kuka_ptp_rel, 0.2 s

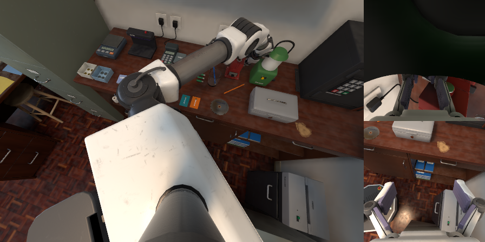R joints 166 63 121 -24 -23 112, 507 -329 321, 46 62 -63, 83 -55 7, 96. L joints 94 9 39 -33 -34 -31, 793 430 84, 35 36 -87, -61 -61 -50, 17. Torso joints 781. Camera 83 48 707, 17 32 -93, 88 -47 0

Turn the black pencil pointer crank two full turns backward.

R: PTP_REL {A1 -0.14, A2 -0.14, A3 -0.07, A4 0.41, A5 0.04, A6 -0.38}
L: PTP_REL {A1 -0.10, A2 0.00, A3 -0.35, A4 0.23, A5 -0.24, A6 -0.27}
L: GRIP(14.0)
